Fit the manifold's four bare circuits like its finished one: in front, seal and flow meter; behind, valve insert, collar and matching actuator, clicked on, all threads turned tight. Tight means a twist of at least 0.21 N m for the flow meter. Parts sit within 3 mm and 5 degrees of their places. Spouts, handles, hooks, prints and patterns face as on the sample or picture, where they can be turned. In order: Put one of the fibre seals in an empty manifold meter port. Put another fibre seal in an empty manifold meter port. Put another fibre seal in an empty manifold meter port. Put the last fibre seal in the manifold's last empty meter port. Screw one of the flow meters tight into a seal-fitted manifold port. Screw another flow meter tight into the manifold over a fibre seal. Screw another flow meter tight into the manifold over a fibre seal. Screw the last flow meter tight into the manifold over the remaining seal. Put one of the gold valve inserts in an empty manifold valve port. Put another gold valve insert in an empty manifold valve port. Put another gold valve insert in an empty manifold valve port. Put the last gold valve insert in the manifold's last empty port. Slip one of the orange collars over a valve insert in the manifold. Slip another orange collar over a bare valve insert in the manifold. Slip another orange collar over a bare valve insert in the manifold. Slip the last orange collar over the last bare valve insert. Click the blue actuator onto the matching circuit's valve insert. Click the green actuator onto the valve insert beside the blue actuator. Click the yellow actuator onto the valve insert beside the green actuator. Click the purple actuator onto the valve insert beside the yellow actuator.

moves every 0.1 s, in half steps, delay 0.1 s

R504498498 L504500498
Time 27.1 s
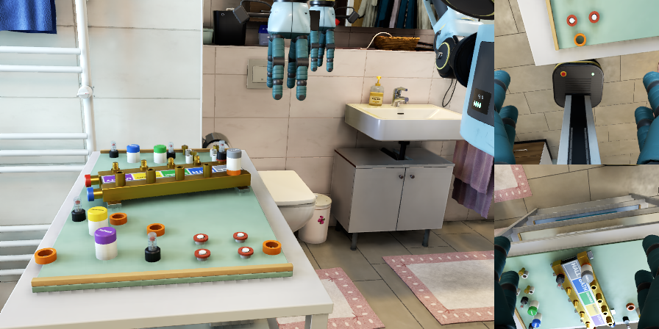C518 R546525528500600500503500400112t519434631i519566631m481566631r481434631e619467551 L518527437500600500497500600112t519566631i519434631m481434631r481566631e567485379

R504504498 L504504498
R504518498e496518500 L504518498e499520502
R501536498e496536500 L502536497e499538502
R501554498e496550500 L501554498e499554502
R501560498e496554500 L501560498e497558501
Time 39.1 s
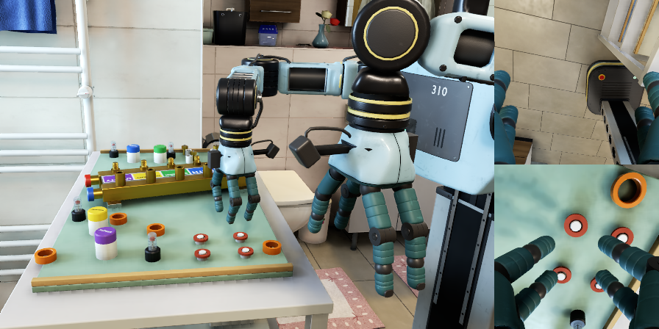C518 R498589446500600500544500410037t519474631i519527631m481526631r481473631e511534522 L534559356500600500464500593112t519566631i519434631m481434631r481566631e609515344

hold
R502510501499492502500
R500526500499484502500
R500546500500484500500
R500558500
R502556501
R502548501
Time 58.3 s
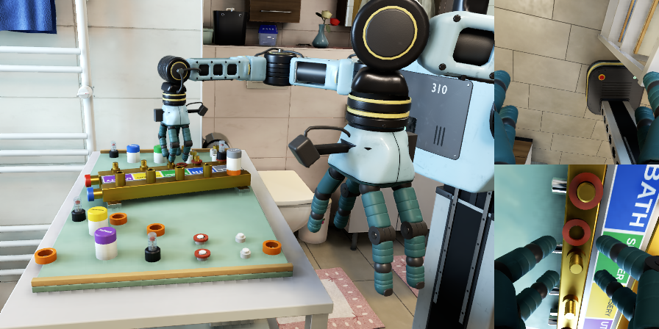C518 R456587529500600500549500413038t519473632i519526632m481527632r481473632e526532562 L534558356500600500464500593112t519566631i519434631m481434631r481566631e609514344

Rt500470497i500532498m500532498r500468498
Ri500521497
hold
Ri500504498
Ri500501499
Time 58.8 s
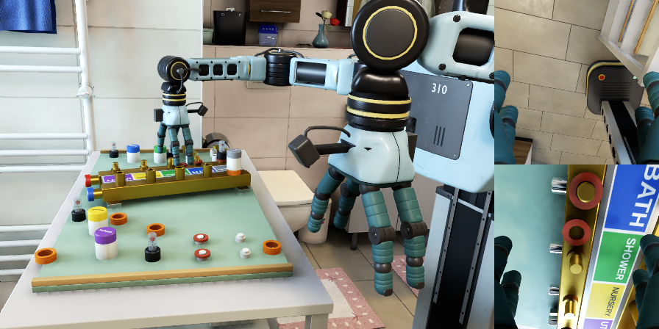C518 R456587529500600500549500413112t519435632i519565632m481565632r481435632e526532562 L534558356500600500464500593112t519566631i519434631m481434631r481566631e609514344

Rt500511499i500488499m500489499r500511499
Rt500511500
Rt500511499i500489499m500490499r500510499
R502500501t500511499i500490499m500490499r500510499
Rt500512498i500488499m500489500r500512500
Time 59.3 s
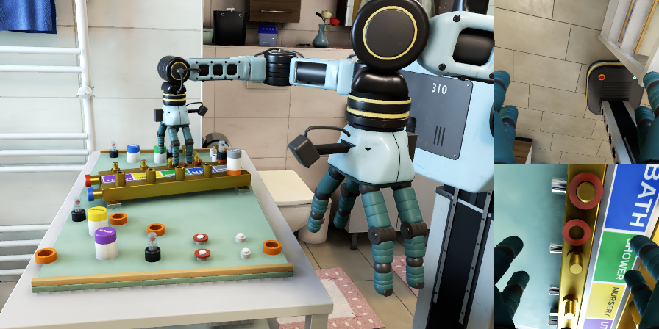C518 R456587529500600500549500413091t519447631i519554631m481555631r481445631e526532562 L534558356500600500464500593112t519566631i519434631m481434631r481566631e609514344

Rt500513491i500488493m500488495r500512495
R503500499t500516484i500486487m500488489r500512488
Rt500515484i500483483m500483483r500517483
R503502499t500512487i500486485m500485484r500515484
Rt500505495i500490490m500488488r500512488
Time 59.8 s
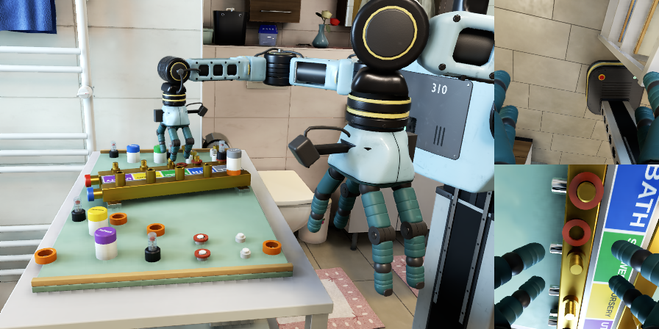C518 R456588529500600500549500413047t519470615i519533618m481534620r481466619e526532562 L534558356500600500464500593112t519566631i519434631m481434631r481566631e609514344

R502502501t500503497i500496496m500496495r500504495
R502502501t500501499i500498498m500498497r500502497
Ri500499499m500499500r500501500
R503502499t500503498i500495498m500495498r500505498
R503504499t500501500i500499500m500499500r500501500
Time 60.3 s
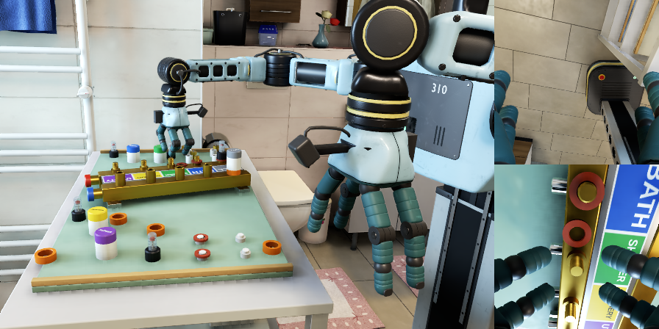C518 R456588529500600500549500413036t519474610i519526611m481526611r481474611e526532562 L534558356500600500464500593112t519566631i519434631m481434631r481566631e609514344

R503504499t500502499i500497499m500496498r500504498
R503504499t500498501i500502500m500502500r500498500
R502504501
R502504501m500502500
R502504501
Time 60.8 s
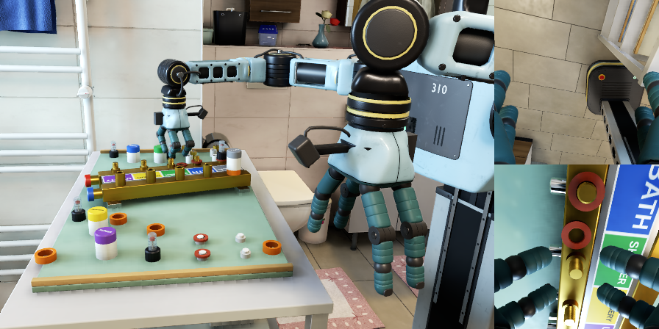C518 R456589529500600500549500413035t519474610i519525610m481525611r481475610e526533562 L534558356500600500464500593112t519566631i519434631m481434631r481566631e609514344

R503506499
R503506499
R503506499
R503506499
R503506502
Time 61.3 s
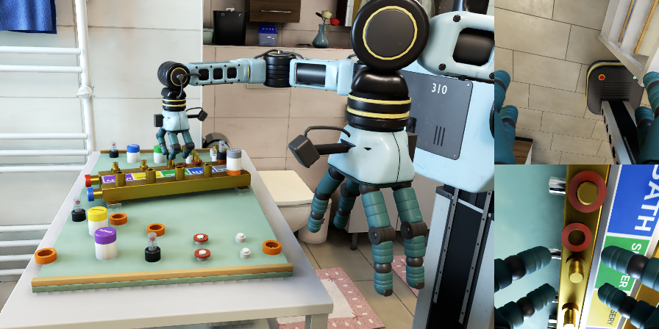C518 R456591529500600500549500413036t519474611i519526610m481526610r481474610e526533562 L534558356500600500464500593112t519566631i519434631m481434631r481566631e609514344

R503508502
hold
R503504499
hold
hold
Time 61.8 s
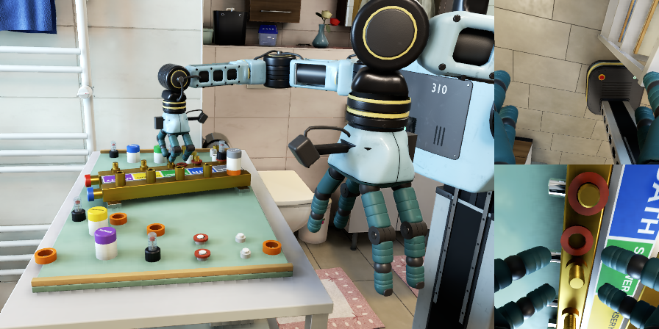C518 R456592529500600500549500413036t519474611i519526610m481526610r481474610e526534562 L534558356500600500464500593112t519566631i519434631m481434631r481566631e609514344

hold
R503510499
R503520499
R503526499
R502526501
R502518501
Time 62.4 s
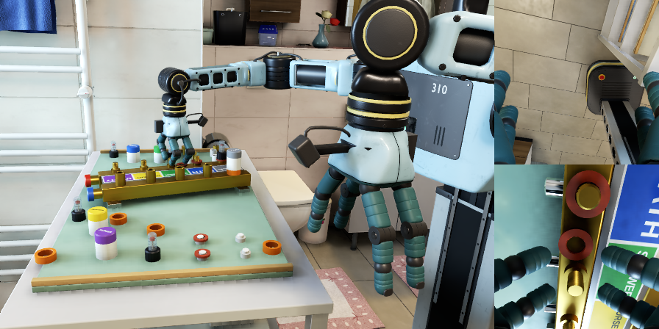C518 R456595528500600500549500413036t519474611i519526610m481526610r481474610e526534562 L534558356500600500464500593112t519566631i519434631m481434631r481566631e609514344

R502508501500500500500
hold
hold
R503498499t500504499i500496499m500496499r500504499
Rt500501500i500499500m500499500r500501500
Rt500502498i500496498m500497498r500504498
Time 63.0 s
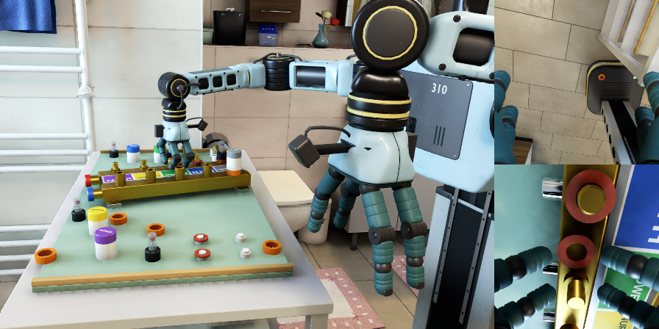C518 R457597529500600500549500413033t519475610i519525610m481524610r481475610e526535562 L534558356500600500464500593112t519566631i519434631m481434631r481566631e609514344

Rt500506499i500494499m500494499r500506499
Rt500508499
Rt500505500i500495500m500495500r500505500
Rt500501499i500498499m500498499r500502499
Rt500502499i500495498m500495498r500505498
Rt500501499i500499499m500499499r500501499
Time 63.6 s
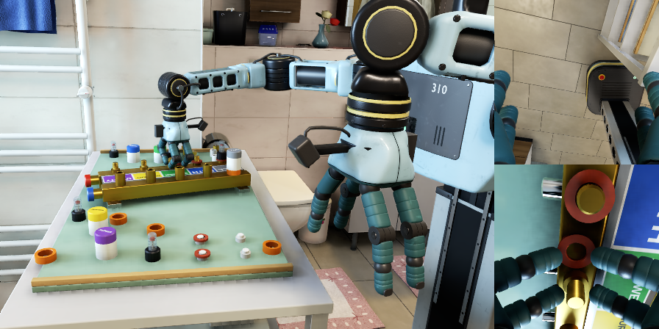C518 R457597529500600500549500413020t519482609i519518609m481518609r481482609e526535562 L534558356500600500464500593112t519566631i519434631m481434631r481566631e609514344

Rt500503499i500497498m500497498r500503498
Ri500497499m500497499r500503499
R503486499
R503474499
R500458500t500503499
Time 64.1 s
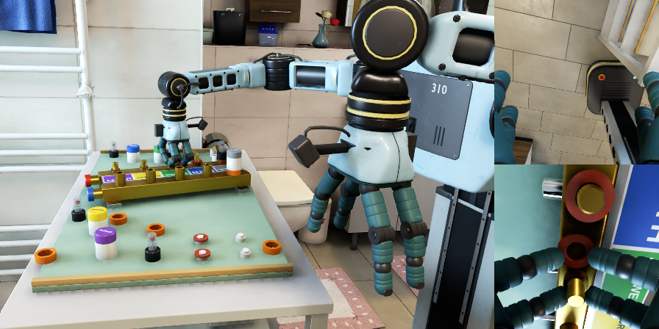C518 R457596529500600500549500413016t519484608i519516608m481514607r481486607e526535562 L534558356500600500464500593112t519566631i519434631m481434631r481566631e609514344

R495452497
R483452490500502500500t500502500i500498499m500501501r500499501
R469460482500504500500
R466480479t500501500i500498499m500502501
R473500484500504500500r500499501
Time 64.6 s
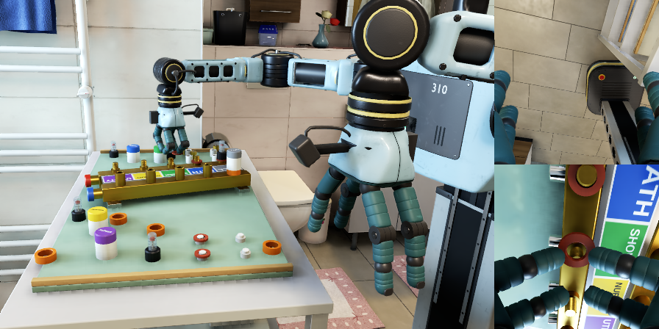C518 R453588527500600499548499412016t519484609i519516609m481514608r481486608e524533559 L534558356500600500464500593112t519566631i519434631m481434631r481566631e609514344

R485506491i500499500r500499501
Rm500501501
hold
R502500501502500501500r500499500
Ri500499499
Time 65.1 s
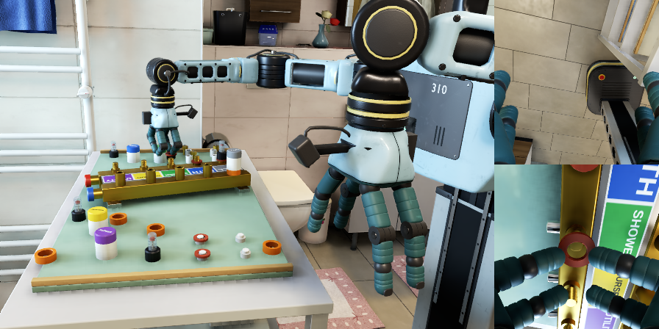C518 R450588525500600499547499412016t519484609i519517609m481515608r481485609e521533555 L534558356500600500464500593112t519566631i519434631m481434631r481566631e609514344

hold
R503504499
R502512501
R502520501
R502526501m500501500
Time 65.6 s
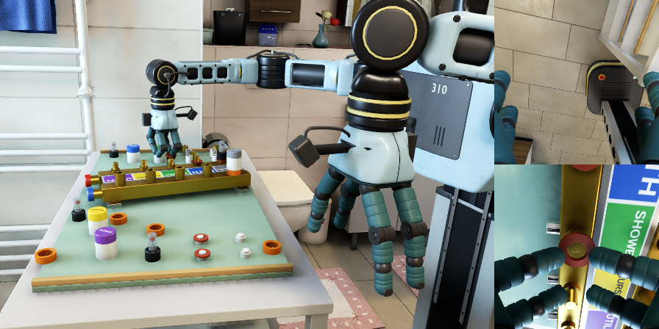C518 R450590525500600500547500412016t519484609i519517609m481515609r481484609e521533555 L534558356500600500464500593112t519566631i519434631m481434631r481566631e609514344

R502528501
R503526499
R503520499
hold
hold
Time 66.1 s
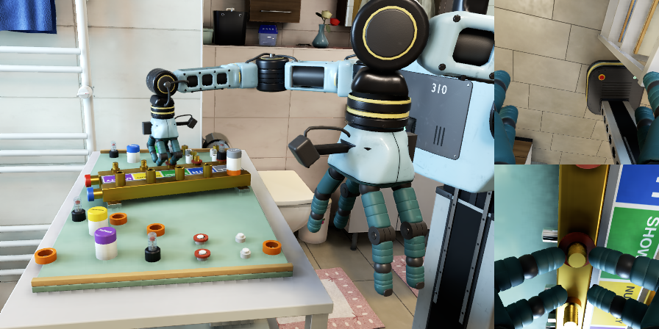C518 R450595525500600500547500412016t519484609i519517609m481516609r481484609e521535554 L534558356500600500464500593112t519566631i519434631m481434631r481566631e609514344

hold
Rt500499500
Rt500499500i500499500
Ri500501500m500501500r500499500
R502496501t500497500i500504500m500504500r500496500
R502484501t500495500i500506500m500506500r500494500
R502464501t500492501i500507501m500507501r500492501
R503434499
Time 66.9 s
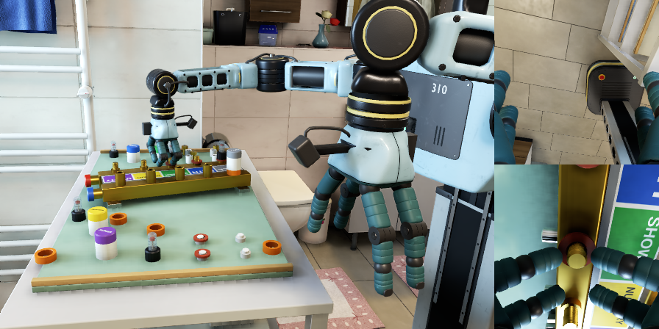C518 R450595525500600500547500412022t519481609i519519609m481519609r481481609e521535554 L534559356500600500464500593112t519566631i519434631m481434631r481566631e609514344

R503410499
R503398499t500499500i500502500m500502500
R502400501
R502418501
R503440499
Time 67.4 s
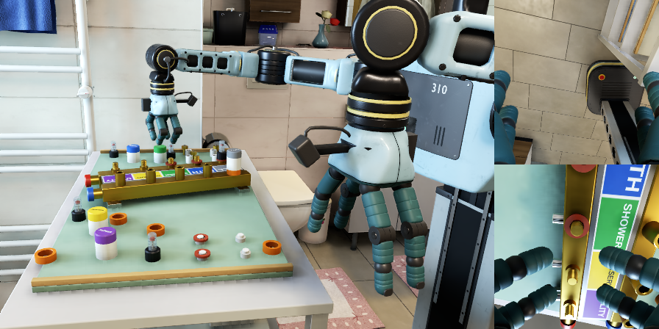C518 R450578525500600500547500412033t519475610i519524609m481524610r481476609e521530554 L534558356500600500464500593112t519566631i519434631m481434631r481566631e609514344

R504466500
hold
hold
R502498501
hold
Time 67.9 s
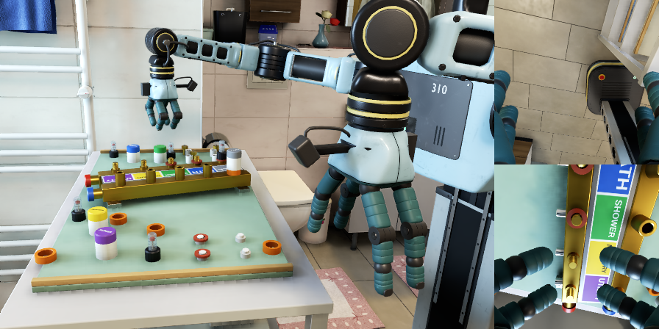C518 R450570525500600500547500412033t519475610i519525609m481525609r481476609e520527554 L534558356500600500464500593112t519566631i519434631m481434631r481566631e609514344

hold
B501496505
B505485519
B511471537
B515460551
B516457554
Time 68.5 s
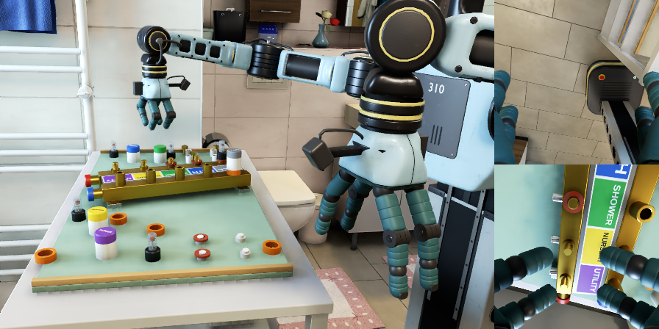C518 R443569520500600501552501415033t519475610i519525609m481525609r481476609e511527553 L537559355499600501459499591112t519566631i519434631m481434631r481566631e612514348

B514461548
B510473534
B504489515
hold
hold
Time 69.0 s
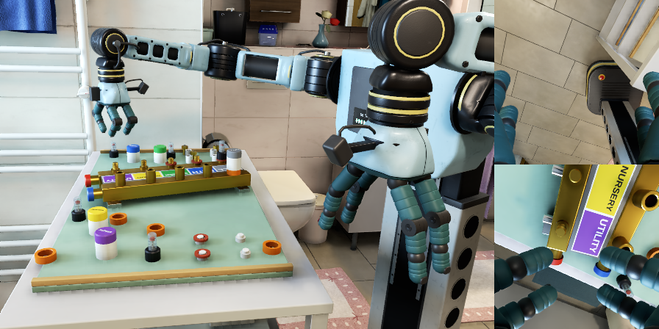C518 R423571508501600500564500423033t519475610i519525609m481525609r481476609e488527550 L541558360500600500446500584112t519566631i519434631m481434631r481566631e618514362

hold
hold
hold
hold
hold
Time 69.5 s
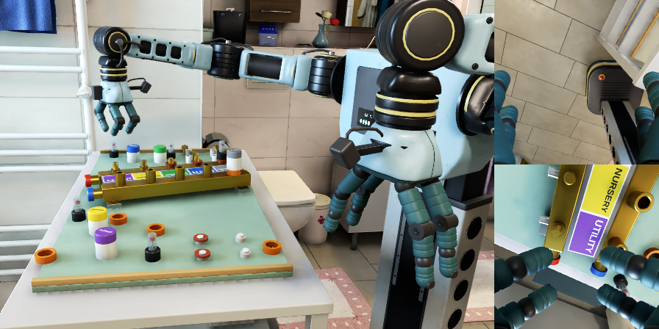C518 R425571508500600500564500423033t519475610i519525609m481525609r481476609e488527549 L541558359500600500446500584112t519566631i519434631m481434631r481566631e618514362

hold
Rt500498502i500502502m500502502r500498502
Rt500489512i500511512m500510512r500489512
Rt500476519i500526520m500525520r500474520
Rt500468518i500535519m500535519r500465519
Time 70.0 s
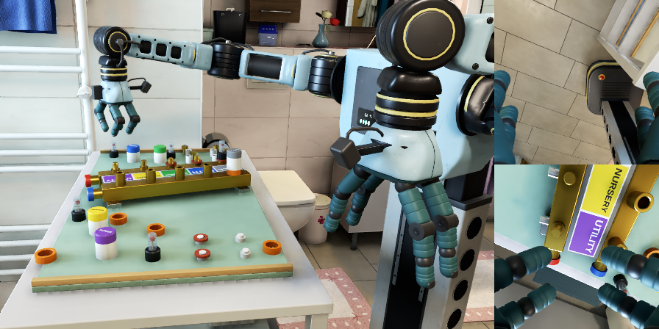C518 R425570508500600500564500423039t519472613i519527612m481527612r481473613e488527550 L542558359500600500446500584112t519566631i519434631m481434631r481566631e618514362

Rt500470510i500530511m500531511r500470511
Ri500520503m500520503r500480503
hold
Ri500504500m500504500r500496500
Rt500499500
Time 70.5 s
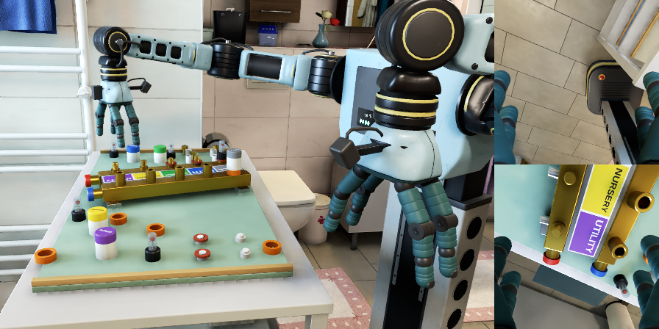C518 R425570508500600500564500423112t519435631i519565631m481565631r481435631e488527550 L542558359500600500446500584112t519566631i519434631m481434631r481566631e618514362

R508500495t500512500i500487500m500487500r500513500
R517502482m500487500r500513500
R534504462499502502500t500511500i500488500m500488500r500512500
R553508439t500510500i500489500m500489500r500511500
R572510419500504500500t500511500i500488500m500488500r500511500
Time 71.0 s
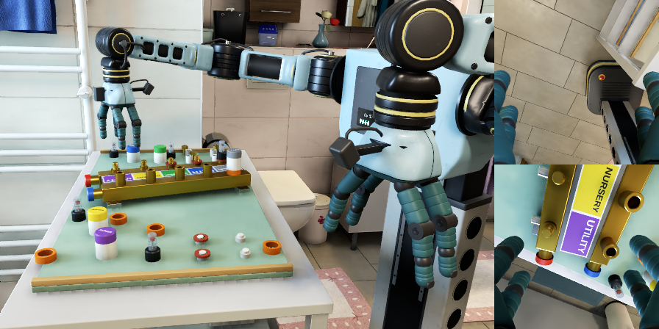C518 R428571504499600500563500423091t519447631i519553631m481553631r481447631e489528550 L542558359500600500446500584112t519566631i519434631m481434631r481566631e618514362

R584514403498506499500t500511500i500488500m500488500r500511500
R590516396498510499500t500510500i500488500m500489500r500511500
R592518392498512499500t500511500i500488500m500489500r500511500
R594520393499512497500t500511500i500488500m500489500r500511500
R593520390499514497500t500511500i500489500m500488500r500512500
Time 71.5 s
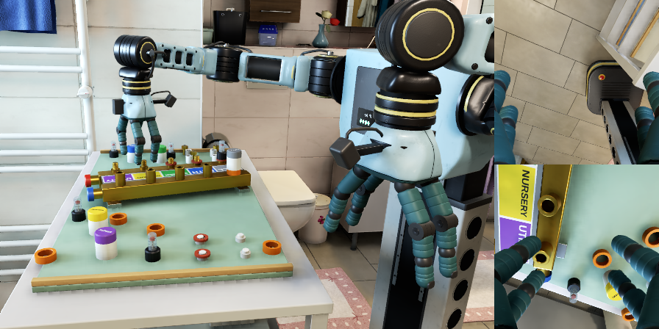C518 R445574483499600500559501419057t519463632i519536631m481537631r481462631e488529548 L542559359500600500446500584112t519566631i519434631m481434631r481566631e618514362

R595522391499514497500t500502499i500497499m500496499r500503499
R592524392498514499500t500506498i500491498m500491498r500509498e489500433
R591528394498512499500t500502499i500498499m500498499r500502499e490502427
R591530394498512499500t500506499i500493499m500493499r500507499
R587534401t500500501i500499501m500499501r500501501
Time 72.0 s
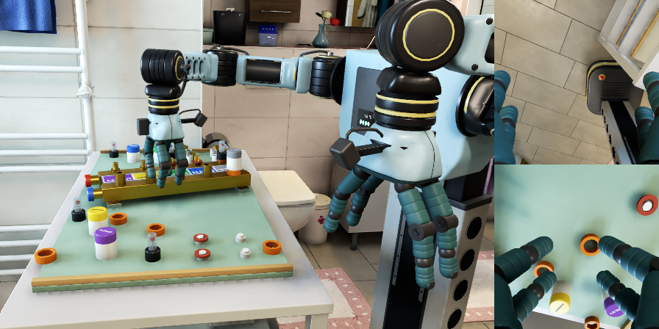C518 R464580460499600500550501414038t519472630i519527630m481527630r481472630e485530536 L542559359500600500446500584112t519566631i519434631m481434631r481566631e618514362

R579538410498506499500t500503500i500494500m500493500r500507500
R564540429t500499501i500502501m500502501r500499501
R547538449498504499500
R527530470
R513518487
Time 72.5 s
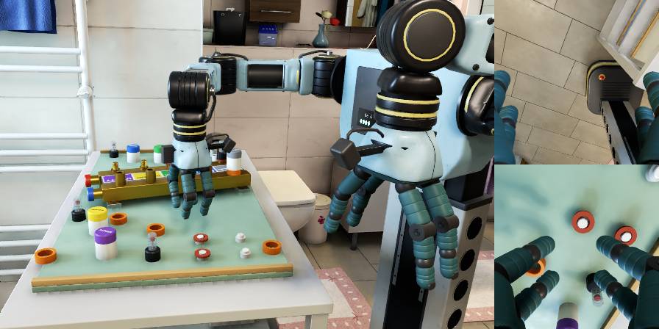C518 R477588444500600500547500412036t519473631i519526631m481526631r481474631e485533521 L542559359500600500446500584112t519566631i519434631m481434631r481566631e618514362

hold
hold
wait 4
R500498504
hold
R500500504
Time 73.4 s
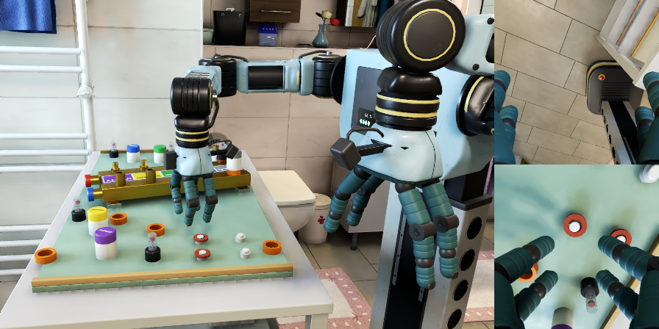C518 R478589443500600500546500411037t519473631i519527631m481527631r481473631e485534519 L542559359500600500446500584112t519566631i519434631m481434631r481566631e618514362

hold
hold
R501512503
R499526502
R499542502
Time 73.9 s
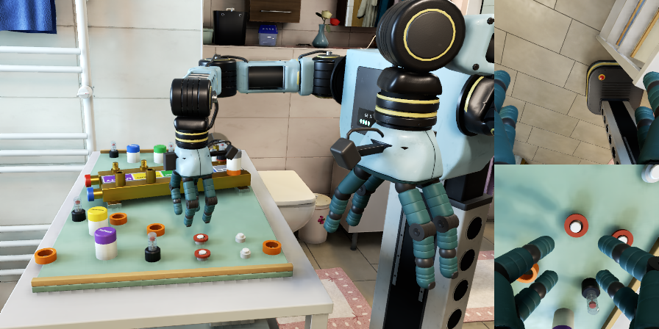C518 R478591443500600500546500411037t519473631i519527631m481527631r481473631e485535520 L542559359500600500446500584112t519566631i519434631m481434631r481566631e618514362

R499554502
R501552503
R502544504
R503534502
R501526503
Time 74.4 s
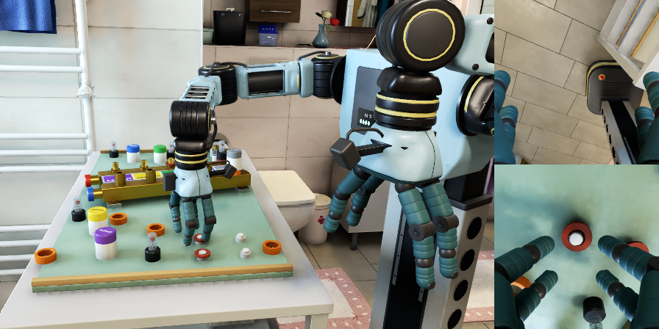C518 R478601443500600500546500411037t519473631i519527631m481527631r481473631e486539519 L542559359500600500446500584112t519566631i519434631m481434631r481566631e618514362

R502516501
hold
hold
R501500503
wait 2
Rt500505500i500495500m500495500r500505500
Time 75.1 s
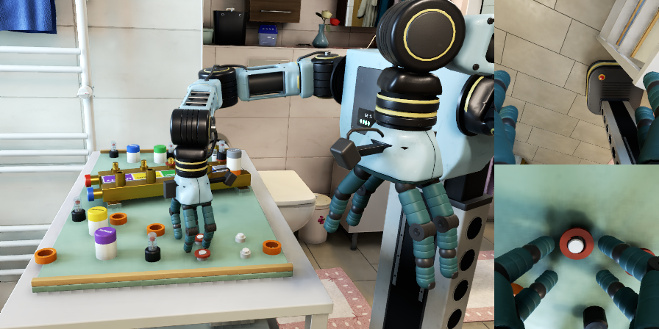C518 R478603443500600500546500411037t519473631i519527631m481527631r481473631e486540519 L542559359500600500446500584112t519566631i519434631m481434631r481566631e618514362

hold
Rt500505500i500495500m500495500r500505500
Rt500501500i500499500m500499500r500501500
Rt500504499i500494499m500494499r500506499
R501496503t500508498i500489497m500489497r500511497
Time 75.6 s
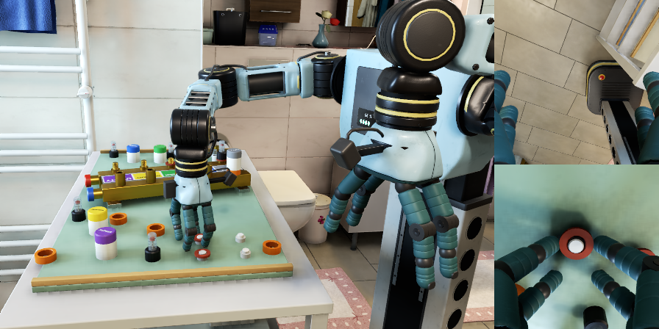C518 R478603443500600500546500411028t519478631i519522631m481522631r481478631e486540519 L542559359500600500446500584112t519566631i519434631m481434631r481566631e618514362

R500484504t500509497i500486496m500486496r500514496
R497470510
R484454530t500509498i500486496m500493498r500507498
R470444554t500507498i500488496m500498499r500502499
R454440582t500506499i500491497m500502501r500498501
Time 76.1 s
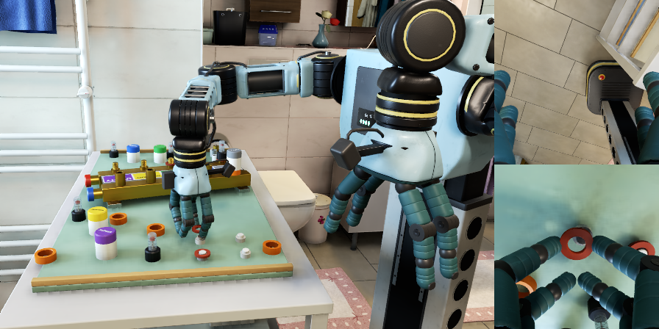C518 R476598445500600500546500411023t519481631i519520631m481508627r481492627e485539521 L542559359500600500446499584112t519566631i519434631m481434631r481566631e618514362

R444442602500498500500t500504499i500493498m500505502r500495502
R437448614t500503499i500494498m500506502r500494502
R432454618502498501500i500496499m500506502r500494502
R431458619t500503499m500505501
R431462619502498501500t500503500i500496499r500497501
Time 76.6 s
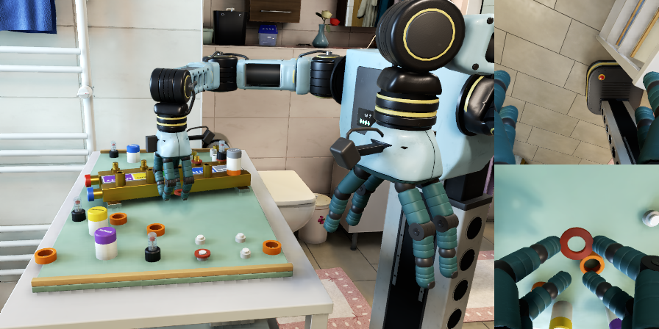C518 R464587467500600499547500412024t519480631i519520631m481514629r481486629e486534539 L542559359500600500446500584112t519566631i519434631m481434631r481566631e618514362

R433466621t500504499i500493498m500499500r500501500
R430470621t500506499i500490498m500496499r500504499e523486567
R430474621502498501500i500491498
R429478623t500505499i500493498m500499500r500501500
R431484624502498501500t500503499i500494498m500502500r500498500
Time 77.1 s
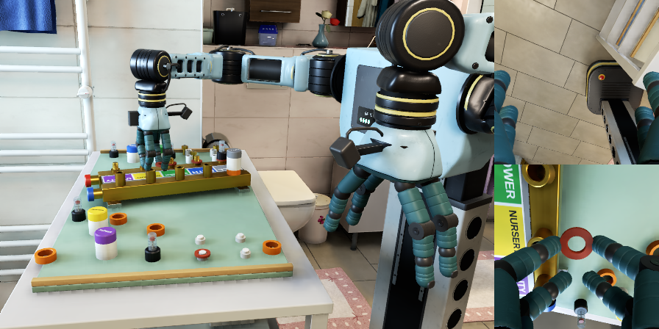C518 R449581492500600500548500412024t519480631i519520631m481513629r481488629e490531555 L542558359500600500446500584112t519566631i519434631m481434631r481566631e618514362

R432492622i500495499m500503501r500496501
R438504612t500502499i500496499m500503501
R444518597m500503501r500497501
R461530570502498501500i500497499
R477536542t500502500
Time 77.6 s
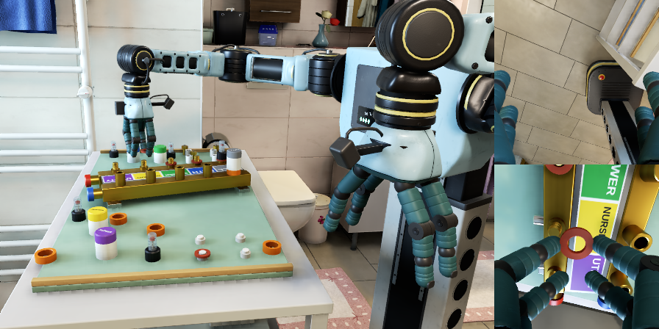C518 R436581515500600500549500413025t519480631i519521631m481516630r481484630e495531563 L542558359500600500446500584112t519566631i519434631m481434631r481566631e618513362

R490526520t500503500i500495499m500499500r500501500
Rt500504499i500493498m500497499r500503499
Rm500498499r500502499
R503500499t500503499i500495499m500499500r500500499
Rm500502500r500498500
